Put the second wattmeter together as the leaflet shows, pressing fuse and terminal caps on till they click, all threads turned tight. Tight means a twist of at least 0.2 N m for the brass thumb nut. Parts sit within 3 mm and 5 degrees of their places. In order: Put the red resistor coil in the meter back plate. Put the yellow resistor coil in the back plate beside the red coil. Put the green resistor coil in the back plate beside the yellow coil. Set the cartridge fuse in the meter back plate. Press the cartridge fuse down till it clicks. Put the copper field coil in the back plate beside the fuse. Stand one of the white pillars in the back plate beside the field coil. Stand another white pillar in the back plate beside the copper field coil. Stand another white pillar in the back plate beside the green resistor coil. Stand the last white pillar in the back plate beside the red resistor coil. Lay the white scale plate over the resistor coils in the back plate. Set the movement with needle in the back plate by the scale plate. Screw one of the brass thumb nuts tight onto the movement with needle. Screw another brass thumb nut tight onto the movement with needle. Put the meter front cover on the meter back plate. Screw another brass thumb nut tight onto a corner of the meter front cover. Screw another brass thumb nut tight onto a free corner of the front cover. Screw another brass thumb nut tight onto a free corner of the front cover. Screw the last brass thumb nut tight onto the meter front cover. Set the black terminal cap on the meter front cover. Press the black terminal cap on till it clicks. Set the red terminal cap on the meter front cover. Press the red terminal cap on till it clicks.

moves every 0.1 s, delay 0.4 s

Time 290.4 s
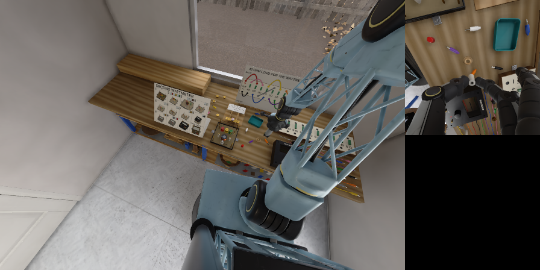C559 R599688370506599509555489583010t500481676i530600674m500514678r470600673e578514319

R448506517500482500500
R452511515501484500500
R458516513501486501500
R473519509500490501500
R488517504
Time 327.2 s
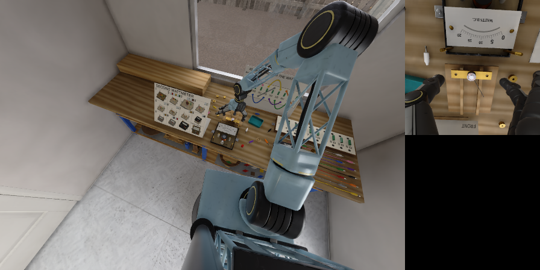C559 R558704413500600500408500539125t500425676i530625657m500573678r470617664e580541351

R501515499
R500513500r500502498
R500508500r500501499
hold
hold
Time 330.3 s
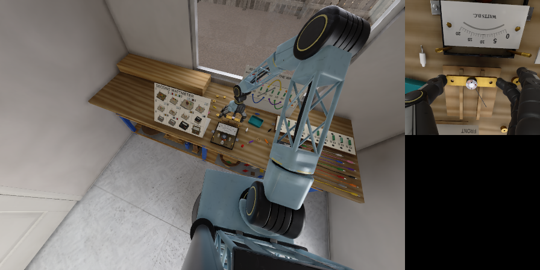C560 R558704413500600500408500539107t500432676i530600674m500562678r470600674e581538348

R500506449
R487509451i500498501
R471510460
R459510469
R455509478
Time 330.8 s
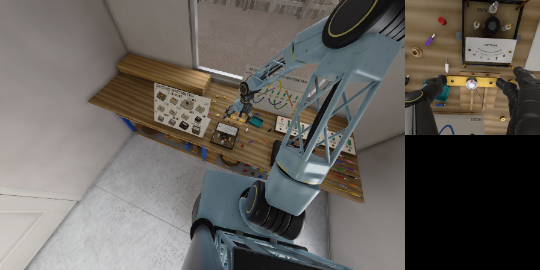C559 R562692394500600500408500539107t500432676i530597676m500562678r470595676e581525334

R457510482
R470512488
R483514494500500500500
R494509497
hold
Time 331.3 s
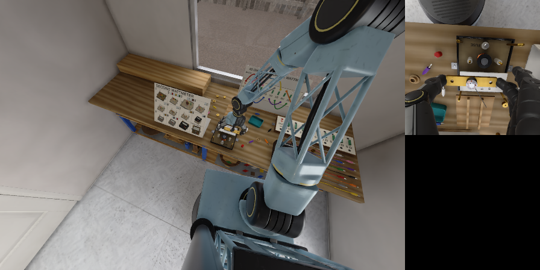C559 R545697377500600500408500539107t500432676i530595677m500562678r470595676e564523335

hold
hold
R500500500
hold
hold
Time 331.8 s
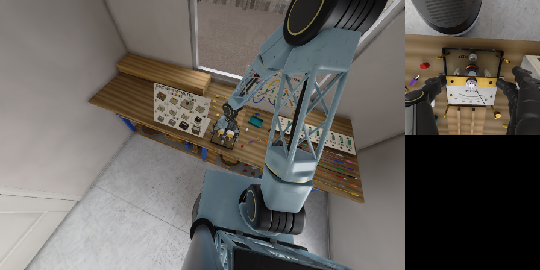C559 R538702374500600500408500539107t500432676i530595677m500562678r470595676e559525338

hold
R500501500
R499503500501500500500
R499504501502501500500
R499505500502501500500
R500505500502500500500
R500505500
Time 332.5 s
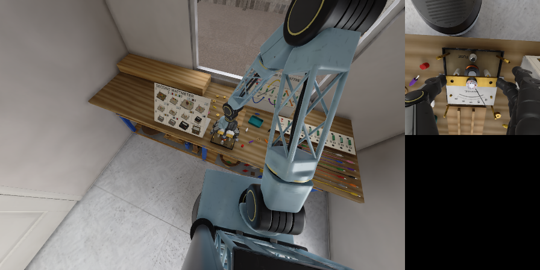C559 R538702374500600501408500539107t500432676i530595677m500562678r470595676e558525339

R500504500
R500504500
R500505500
R500505500
R500505500
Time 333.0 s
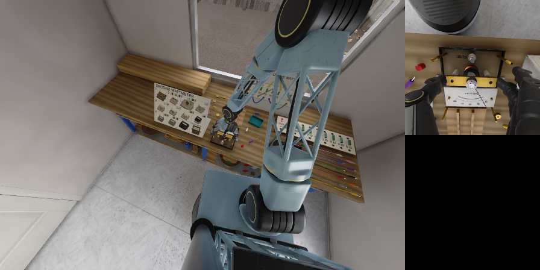C559 R538705374500600503408499539107t500432676i530595677m500562678r470595676e554526341

R500504500
R500504500
R500504500
R500505500
R500505500
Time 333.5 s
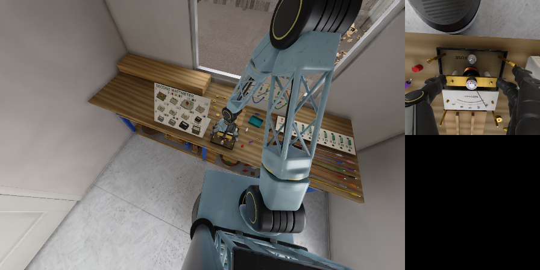C559 R538708374500600503408499539107t500432676i530595677m500562678r470595676e553528343

R500499500
hold
hold
hold
hold
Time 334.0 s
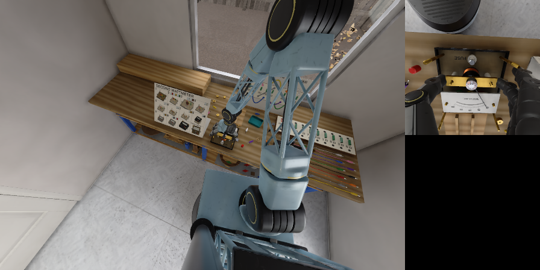C559 R538709375500600503408499539107t500432676i530595677m500562678r470595676e552529344

hold
Rm500488500
R500499499t500504500m500495500
Rt500499500m500501500
R500497500
R500489500t500499500
R500479500t500499500m500501500
R500468500
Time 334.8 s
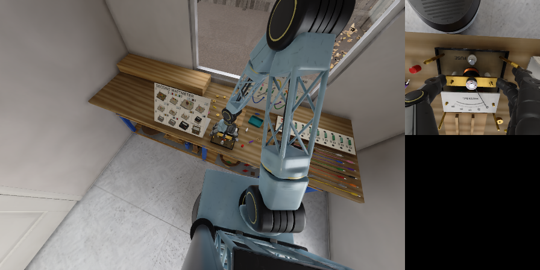C559 R538709374500600503408499539108t500432676i530595677m500563678r470595676e552529344

R501465500t500496500i500514493m500504500r500513493
R501476500t500495500i500520488m500507500r500520489
Ri500521487m500506500r500520488
Ri500517488r500516489
Rt500499500i500511491r500511491
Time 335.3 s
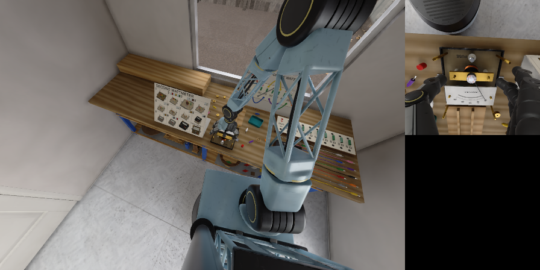C559 R538699374500600503408499539111t500429676i530595677m500564678r470595676e558521334

Rt500501500i500506495
Ri500504496r500503497
Rt500499501m500503501r500505496
Rt500491501m500510501
Rt500487501i500505496m500516501r500504496
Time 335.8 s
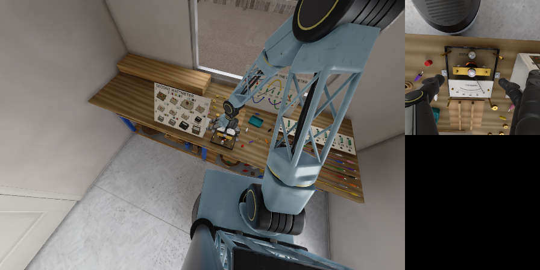C559 R538695374500600503408499539123t500424676i530620661m500570678r470621660e559520333

Rt500488500m500516499r500501499
Rt500493500i500504496
Rt500493499i500501499
hold
hold
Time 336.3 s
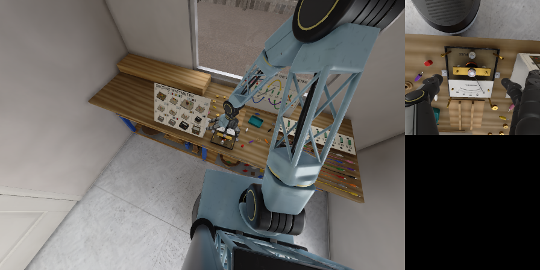C559 R538695374500600503408499539145t500416677i530623659m500584679r470625657e559520333

R505494505500501500500t500501499m500498500
R509489511t500505500m500494500
R514492515500502500500t500508500m500491500
R515499516t500510500m500490500
R515503517499502500500t500511500m500490500
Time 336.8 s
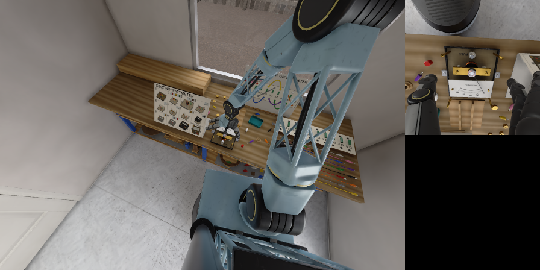C559 R538695374500600503408499539152t500407676i530625657m500590678r470625657e560520332

R516503517500502500500t500509500m500490500
R516503516500502500500t500507500m500490500
R515504516500502500500t500506499m500489500
R515504517500502500500t500506499m500489500
R516503517500502500500t500507499m500489500
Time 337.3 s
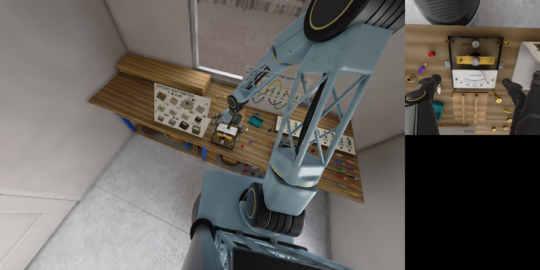C559 R545693382500600502409499542132t500421677i530625657m500576678r470625657e567521333

R515503517500502500500t500508500m500489500
R515503516500502500500t500508500m500488500
R515504517501502500500t500509500m500488499
R515504517501502500500t500509500m500488494
R515503517500502500500t500509500m500489489
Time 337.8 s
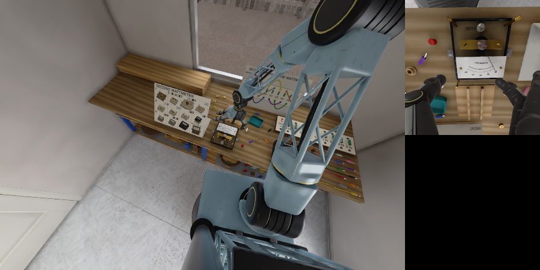C559 R553695391500600502411499545106t500430676i530625657m500560678r470625657e573526337

R515503516500502500500t500509500m500489486
R514504517500502500500t500510500m500490488
R514503518t500509498m500490492
R513503518500502500500t500510493m500497496
R512504519t500511489m500498499
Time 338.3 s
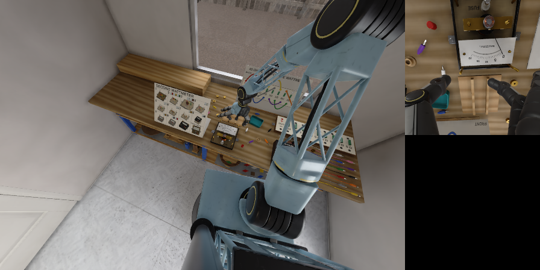C559 R561697400500600502412499548075t500442676i530625657m500540670r470625657e579530340

R511504520500502500500t500511485m500498500
R510504520500502500500t500510487
R509504520501503500500t500510492
R508504521t500501503i500497502m500493498r500498502
R506504521500502500500t500495504i500499500m500499500r500500499
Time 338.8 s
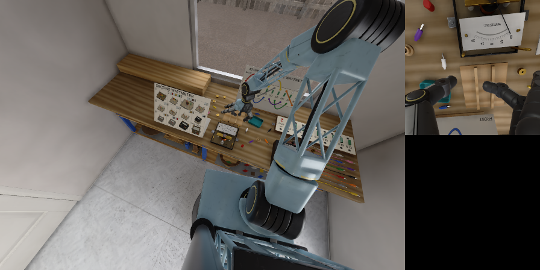C559 R568699409500600502414499551050t500458668i530625657m500531660r470625657e584535345

R505504522500502500500t500497499i500501499m500501500
R503505522500503500500t500502497m500503501
R502504522t500504497r500503497
R501504522500502500500
R500504522500503500500t500503499
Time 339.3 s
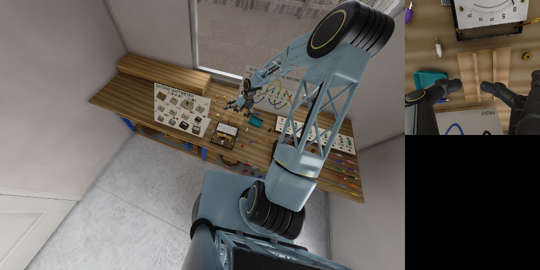C559 R572701420500600501416499555039t500464661i530623658m500526659r470623658e586542349

R498504522t500503500r500503497
R496504522501502500500
R494504522501502500500
R494505521500502500500r500503497
R493504521500502500500r500503497
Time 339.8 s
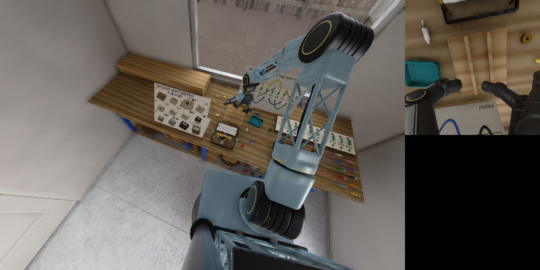C559 R573703431499600501419499559038t500467658i530625656m500528660r470620661e586549355

R492504520500502500500r500503497
R490503520501502500500r500503497
R490504520501502500500
R490503520500502500500
R489503519500502500500r500506495
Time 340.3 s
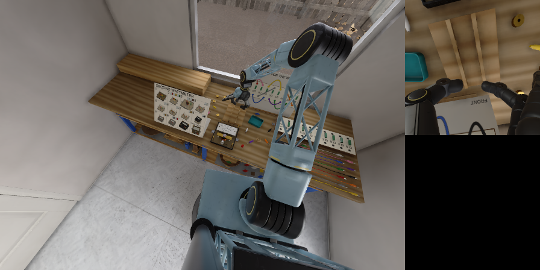C559 R570705443499600501421499561036t500469658i530625656m500528660r470617663e583557361

R488504519500502500500r500506495
R488503519501502500500
R488504519501502500500r500505496
R488503519501502500500r500505496
R488504519500502500500r500505496
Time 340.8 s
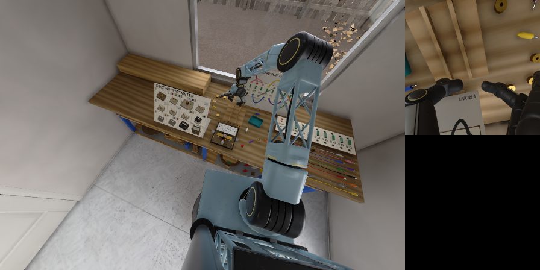C559 R565707453499600501423499564036t500469658i530625656m500528660r470617664e579564366

R488503519r500504496
R489504519500502500500
R488503519r500503497
R488504519501502500500r500505496
R488503519501502500500
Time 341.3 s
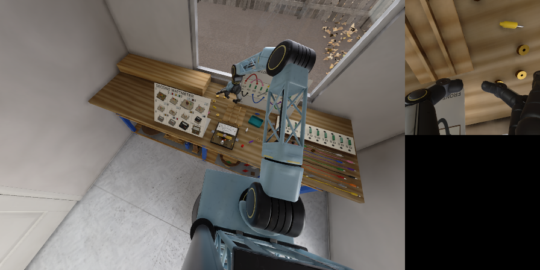C559 R559709463499600501426499567036t500469658i530625656m500528660r470622659e573573371

R488505519500502501500r500503497
R488506519500502501500
R490511516
R492513512501501500500
R496510506
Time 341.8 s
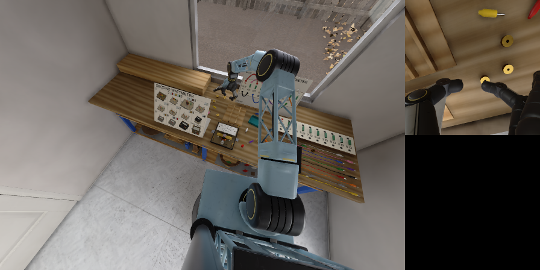C559 R553711473499600501428499569036t500469658i530625656m500528660r470625657e568583376

hold
R501499500
hold
hold
R500500500
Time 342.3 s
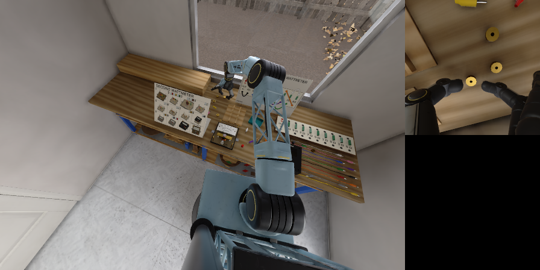C560 R549716479498600501429498571036t500469658i530625656m500528660r470625656e565591379

R501501500
R501503501
R502503501
R501503500
R501504499
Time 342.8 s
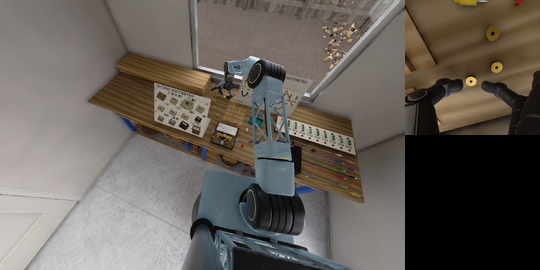C559 R549716480498600501429498571036t500469658i530625656m500528660r470625656e565591379

R500505499
R500505500
R500505500
R500505500
R500505500
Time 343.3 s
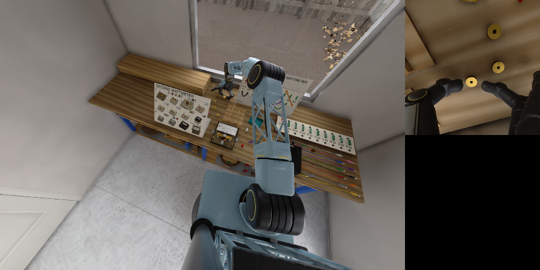C559 R549718480498600501429498571036t500469658i530625656m500528660r470625656e565593379

R500505500
R500504500
R500500500
hold
hold
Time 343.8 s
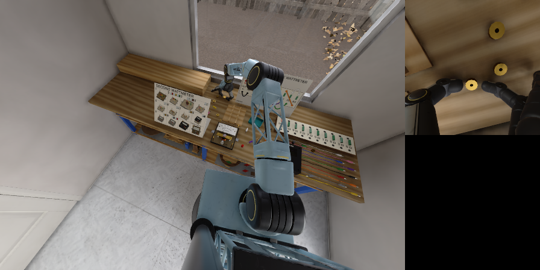C559 R549721480498600501429498571036t500469658i530625656m500528660r470625656e565595380

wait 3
Rm500499500
Rt500504500m500496500
R500501500t500508500m500492500
Rt500510500m500495500
Rt500503500m500495500
Rt500501500m500496500
Rt500497500i500499501m500498499r500499501
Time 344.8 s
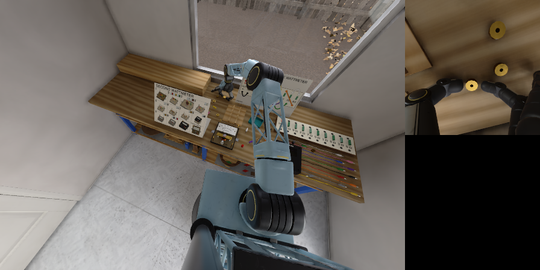C559 R549721480499600501429498571029t500472658i530625656m500525660r470625656e565595380

Rt500499499i500495504m500496498r500495504
R500498500t500501498i500493506m500494496r500493506
R501488499500499500500i500493506m500494497r500493506
R501476496500498500500t500505499i500492506m500494498r500492506
R500465486500492500500i500492506r500492506
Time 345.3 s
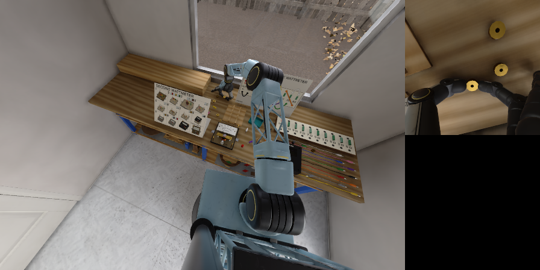C559 R549721480499600501429498571021t500475657i530622659m500520659r470622659e565595380

R500462475500486500500i500492506r500492506
R500467467500482500500i500492505m500493498r500492505
R500476464499481500500i500492505r500492505
R500485463499480499500t500505498i500492505r500492505
R500489463499480500500i500492505r500492505
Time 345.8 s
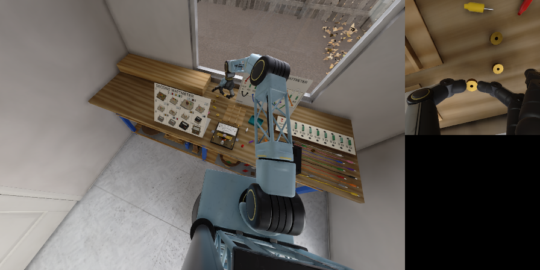C560 R549709474499600501422498563019t500476657i530612667m500519659r470612667e567581375

R501491463499480500500i500492504r500493504
R501492464499481500500
R500493464499481500500
R499493463499480500500i500497501m500492497
R501493463499480500500
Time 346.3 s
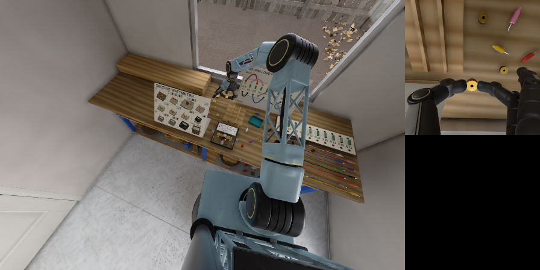C559 R549700456499600501405499532019t500477657i530600674m500519660r470600674e574561366

R500493464499480500500
R501493464500481500500
R500493464500481500500
R500493463499480500500
R500493464499480500500
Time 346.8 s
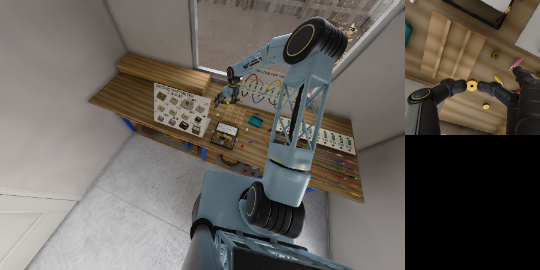C559 R549697436499600500400499496019t500477657i530595676m500519660r470598675e580549357

R501493464499480500500
R500493464500481500500e512485482
R500493463500481500500
R500493463499480500500
R500493464499480500500
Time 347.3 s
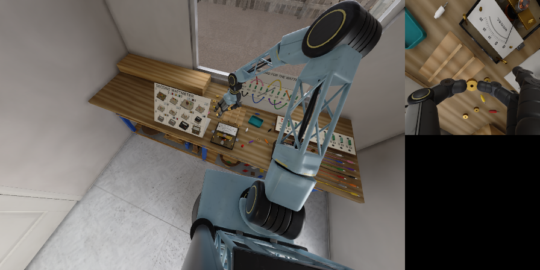C559 R549693416500600500409500458019t500477657i530595676m500519660r470598675e584539348

R500493464499480500500
R501493464500481500500
R500493464500481500500
R500496464500480500500
R500499463499480500500
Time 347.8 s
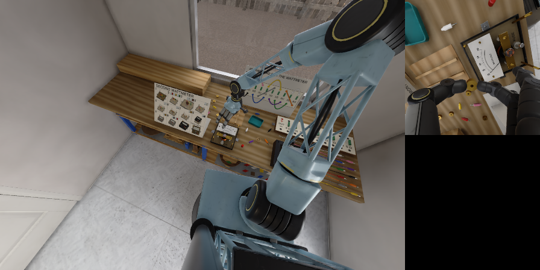C559 R549690398500600500428500431019t500477657i530595676m500519660r470598675e589531338

R500504463499481500500
R501511465500481500500
R500525470500484500500
R500535477499487500500
R499535487499493500500
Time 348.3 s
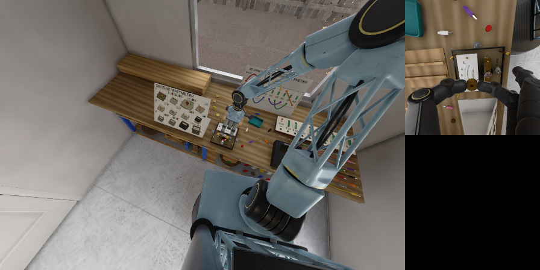C559 R548688380500600501456501410019t500477657i530595676m500519660r470598675e591524329

R500527495
R500514498500500500500
hold
hold
hold
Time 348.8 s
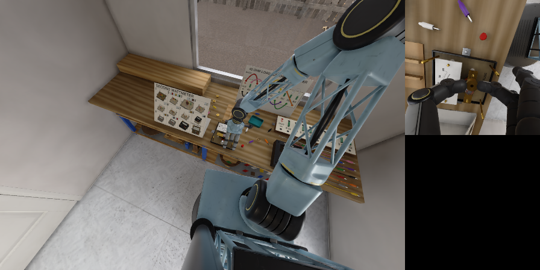C559 R548703369500600500474500403019t500477657i530595676m500519660r470598675e587530337

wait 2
R500501500
R500503501
R500504501
R499504500
R499504499
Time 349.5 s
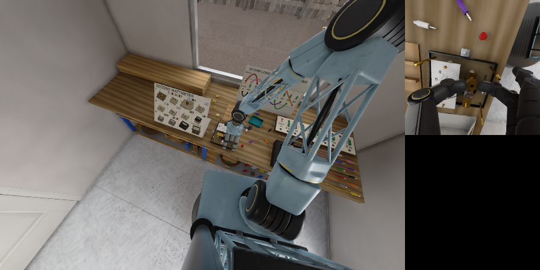C559 R548704369500600500474500403019t500477657i530595676m500519660r470598675e586531339

R500505500
R501505500
R500505500
R500505500
R500505500
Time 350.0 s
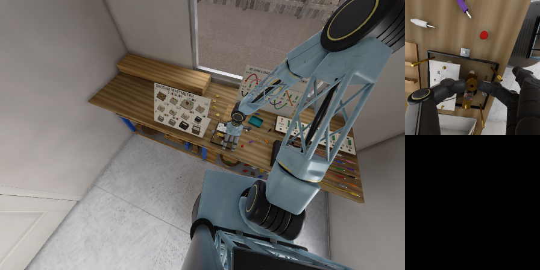C559 R548706369500600500474500403019t500477657i530595676m500519660r470598675e585532341

R500505500
R500504500t500504499m500492496r500499500
R500499500
hold
Rr500497501
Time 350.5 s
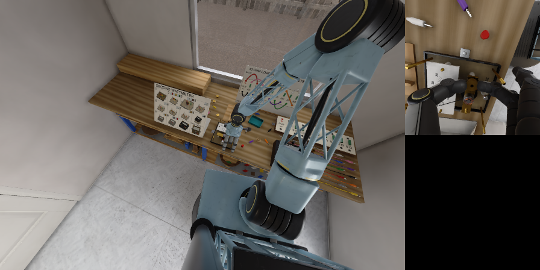C559 R548709370500600500474500403019t500477657i530595676m500519660r470598675e584534343

hold
hold
hold
R500500499500516500500m500491495
R500500499500532500500t500505498
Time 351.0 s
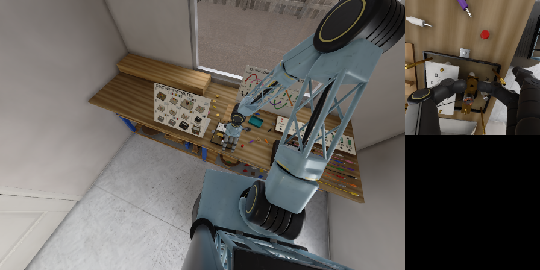C559 R548709370500600500474500403019t500477658i530595676m500519660r470595676e584534343

R500500499500540500500
R500500500500541500500t500504499m500493497
R500500500500540500500t500501499m500498499
R500500500500535499500t500499500m500501500
R501500499500510500500
R501500499500483500500t500499500m500501500
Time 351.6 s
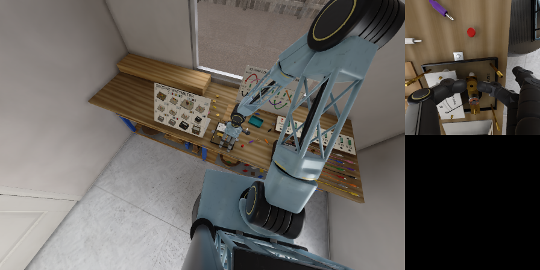C559 R548709370500600501436500424019t500477658i530595676m500518659r470595676e575531343

R501500499500467500500t500499500
R501500501500466500500t500497500m500503500
R503499505500478500500
R505498508
R501498509t500499500
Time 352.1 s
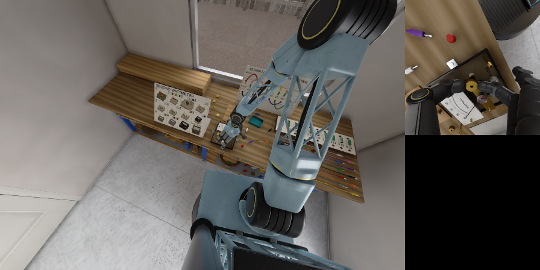C559 R548709369500600501423500437022t500475658i530595676m500520660r470594676e574531343

R497500509t500501500m500496498
R493500509t500501500
R491500506m500492497
R488500495m500492497
R487500484
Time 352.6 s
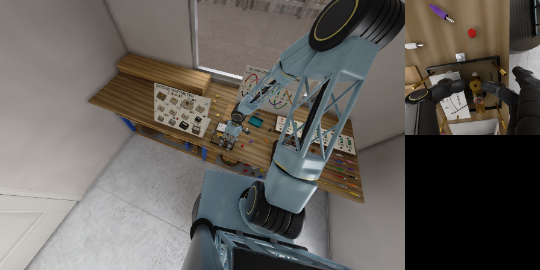C559 R549709372500600500442500419032t500473658i530595676m500528661r470594676e580533343

R493499483i500507497m500499500r500507497
R502499489i500518490m500503501r500517491
R509501492i500516491r500516491
R511501492t500504499i500511493m500503501r500511493
R509501491
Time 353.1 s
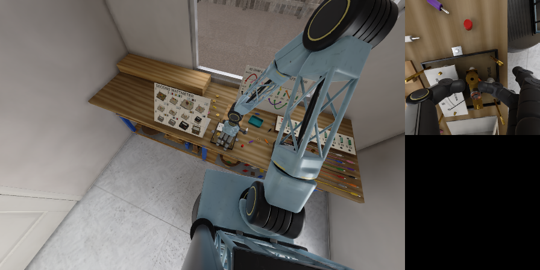C559 R543709370500600501442501419024t500473658i530595676m500520658r470595676e574531343

R508501490t500507498
R508501489t500508498
R509501492t500509497
R511501504
R513500516t500507498
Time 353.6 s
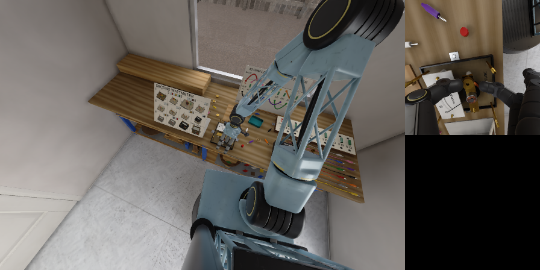C559 R547708367500600501442501419031t500469659i530612666m500523660r470612667e575530341

R507499517t500502499i500501499r500502499
R499500510t500498501i500506495r500507495
R491500506t500496501i500508494r500508494
R489500506
R491500508
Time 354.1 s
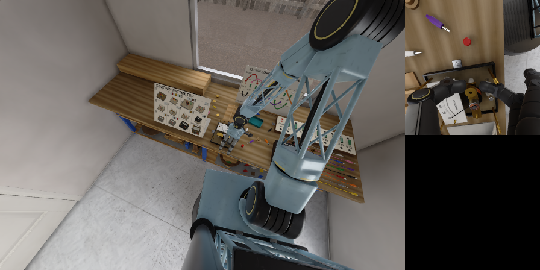C559 R553709369500600500441500419023t500477657i530613666m500524660r470612666e581531341

R492501509m500495499
R492500509
R491500506m500493498
R488500495m500493498
R487500484m500494498
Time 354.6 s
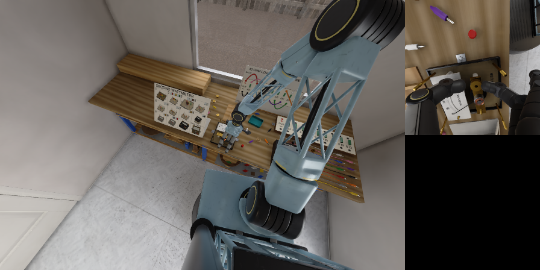C559 R549709372500600500442500419031t500474658i530621660m500528661r470620661e580532343

R492499483i500501499m500499500r500502499
R502499489i500503498m500502500r500503498
R509501491m500503501
R511501492t500504499
R511501490t500506498
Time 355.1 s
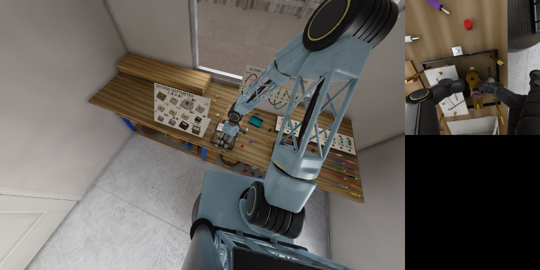C559 R544708370500600501442501419027t500471659i530621660m500521659r470621660e574531343

R509501490t500507498
R508501490t500508498
R508501493t500509498
R511501504t500510498
R513500515t500509497
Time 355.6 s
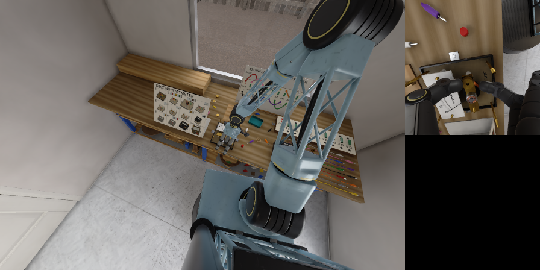C559 R547708367500600501442501419032t500469659i530624658m500524660r470623658e575530341

R507500516t500503499r500501499
R498500510t500497501i500500499
R491500506
R490500506t500496501i500502498r500502498
R491501507m500497499
